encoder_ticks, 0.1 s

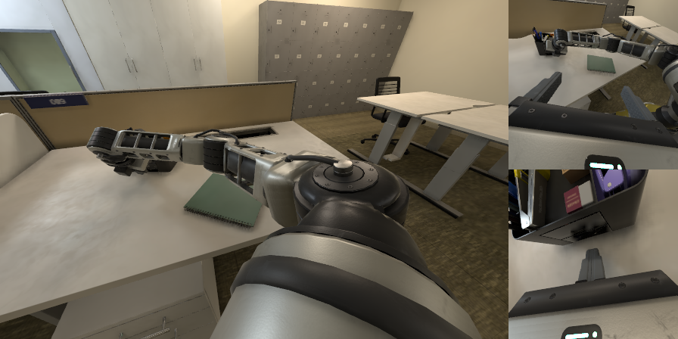R joints 74 31 -68 59 -142 80 94, 668 -335 38, 44 -39 -81, -86 -44 -26, 0. L joints 63 40 -25 110 -66 78 -22, 398 74 308, 3 -92 -38, -100 -3 -1, 110. Torso joints 375. Camera 80 -79 395, 37 -73 -58, -89 -45 0
2888,2398,1276,2721,430,2955,3122,0,2769,2505,1763,3302,1295,2937,1796,110,375

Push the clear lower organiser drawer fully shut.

2890,2443,1277,2860,449,3024,3122,22,2770,2505,1763,3303,1294,2937,1796,110,375
